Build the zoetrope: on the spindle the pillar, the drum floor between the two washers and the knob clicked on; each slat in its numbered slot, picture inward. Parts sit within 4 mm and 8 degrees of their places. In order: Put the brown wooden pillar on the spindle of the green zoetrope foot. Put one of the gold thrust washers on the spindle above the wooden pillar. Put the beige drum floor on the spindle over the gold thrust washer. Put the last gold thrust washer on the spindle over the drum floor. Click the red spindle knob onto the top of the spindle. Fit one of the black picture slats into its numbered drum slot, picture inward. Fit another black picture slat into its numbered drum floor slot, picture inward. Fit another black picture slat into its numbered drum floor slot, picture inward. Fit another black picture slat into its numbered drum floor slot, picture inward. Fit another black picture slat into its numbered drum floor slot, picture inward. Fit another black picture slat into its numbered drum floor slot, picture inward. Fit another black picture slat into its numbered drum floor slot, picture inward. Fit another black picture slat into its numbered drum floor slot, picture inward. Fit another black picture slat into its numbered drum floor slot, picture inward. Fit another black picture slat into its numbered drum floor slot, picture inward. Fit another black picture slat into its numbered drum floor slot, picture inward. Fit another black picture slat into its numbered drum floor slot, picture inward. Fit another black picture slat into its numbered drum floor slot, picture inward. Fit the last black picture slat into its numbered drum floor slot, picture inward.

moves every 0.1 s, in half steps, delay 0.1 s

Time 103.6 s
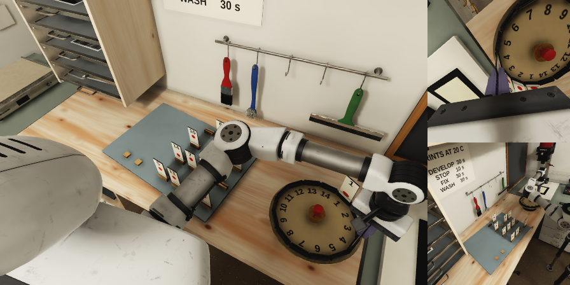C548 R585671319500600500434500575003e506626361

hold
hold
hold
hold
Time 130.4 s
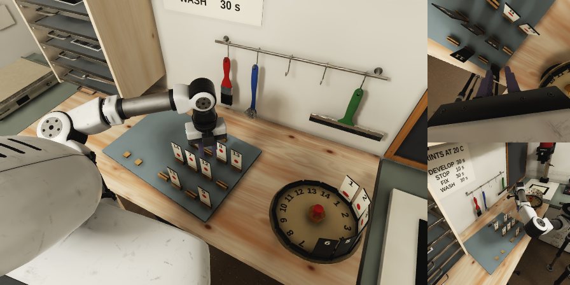C548 R485663384500600500594500533026e397616365

R445528564500424502500e472496476
R445536566500440500500
R450542560500458500500
R465542545502476500500
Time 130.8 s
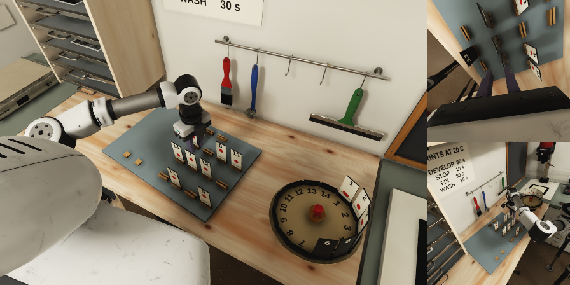C548 R475668396500600499569501572026e392617361

R479538525502488502500
R490530510
R497522503500500500500
R500512500
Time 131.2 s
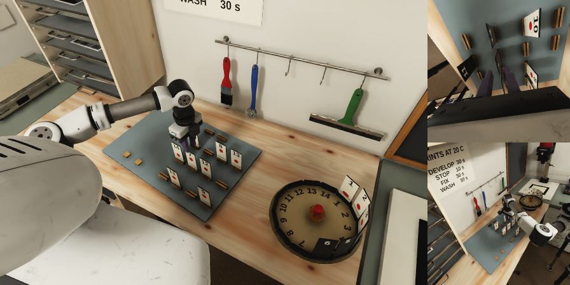C548 R469677403500600500560501580026e390620361

R500506500
hold
hold
hold
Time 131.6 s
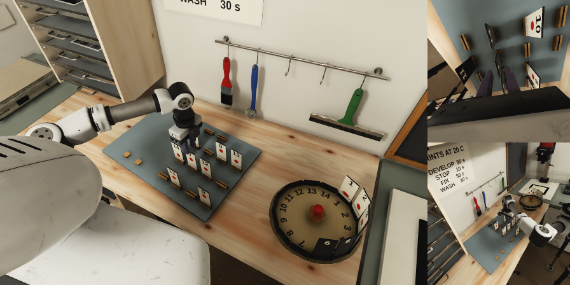C548 R469678403500600500560500580026e389621361

R502512500
R502524500
R502536500
R500542500
